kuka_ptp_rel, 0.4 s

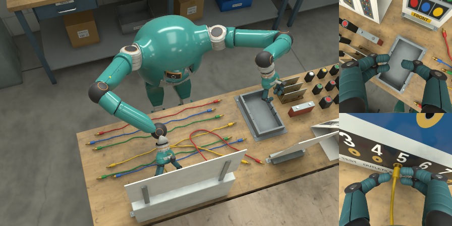R joints 136 70 -114 102 -129 47 -25, 707 -224 972, 80 -1 -60, 20 -93 29, 18, tips 0 -18 130, 12 16 131, -12 17 131. L joints 113 85 -50 110 -96 115 -20, 510 345 1093, 35 31 -89, 42 -89 -15, 22, tips 0 20 130, 12 -19 131, -12 -19 131. Torso joints 386. Base. Camera 1145 -379 2390, -47 16 -87, 31 95 0

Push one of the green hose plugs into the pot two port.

R: PTP_REL {A1 4.79, A2 3.34, A3 -0.87, A4 7.87, A5 0.46, A6 8.08, A7 4.59}
R: GRIP(18.4)
R: SET_middle({middle_x 0.0, middle_y -2.8, middle_z -0.9})
L: PTP_REL {A1 0.08, A2 -0.01, A3 0.03, A4 -0.08, A5 0.00, A6 0.06, A7 -0.06}
L: GRIP(22.3)
